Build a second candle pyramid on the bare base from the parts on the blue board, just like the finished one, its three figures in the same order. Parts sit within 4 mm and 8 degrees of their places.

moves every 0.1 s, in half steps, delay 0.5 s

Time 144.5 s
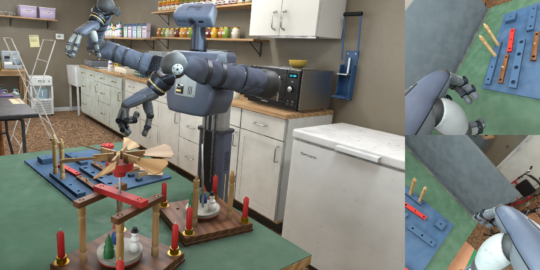C514 R383515603500600500436500424096t515488623i521606624m504606625r487607622l472604602e367507685 L449561496499600499600501494032t515477624i524430625m507430626r490460566l478461560e542526523

L387518540500504500500e396504527
L391536541500504500500e395512535
L406552538500504500500e406522538
L427566528e432530533
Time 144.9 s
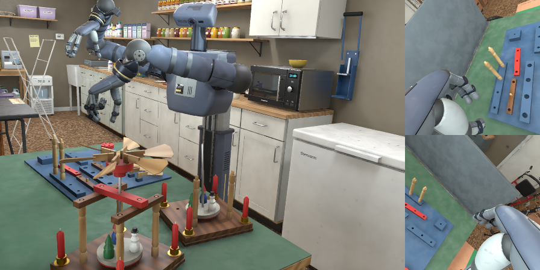C514 R383515603500600500436500424096t515488623i521606624m504606625r487607622l472604602e367507685 L424556505500600499600500491032t515477624i524430625m507430626r490460566l478461560e518522524

L454562517500502502500
L482554508
L498536502
L500514498
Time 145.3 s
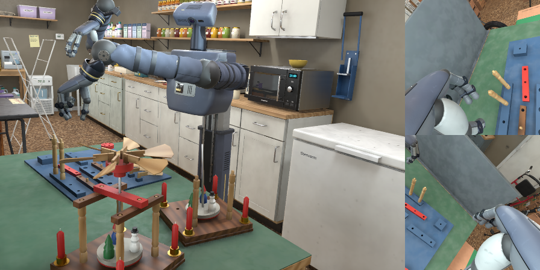C514 R383515603500600500436500424096t515488623i521606624m504606625r487607622l472604602e367507685 L399561514501600500599499487032t515477624i524430625m507430626r490460566l478461560e495524532

hold
hold
hold
hold
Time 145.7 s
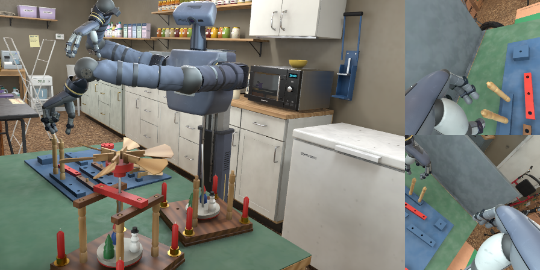C514 R383515603500600500436500424096t515488623i521606624m504606625r487607622l472604602e367506685 L390574518500600500599500486032t515477624i524430625m507430626r490460566l478461560e489530535

L502498498
L502498498
hold
hold
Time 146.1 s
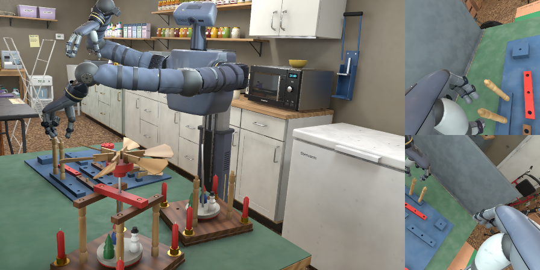C514 R383515603500600500436500424096t515488623i521606624m504606625r487607622l472604602e367506685 L390574517500600500599500486032t515477624i524430625m507430626r490460566l478461560e489530535

L500522500
L500546500
L500554500
L500548500t500496500i500504500m500505500
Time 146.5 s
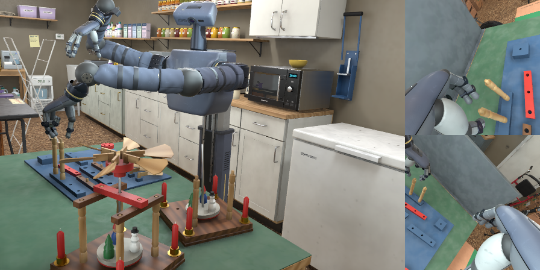C514 R383515603500600500436500424096t515488623i521606624m504606625r487607622l472604602e367506685 L391574517500600500599500486032t515477624i524430625m507430626r490460566l478461560e489530535

L500528500m500506500
Lt500496500i500504500m500506500
Lt500496500i500505500m500506499
Lm500506499
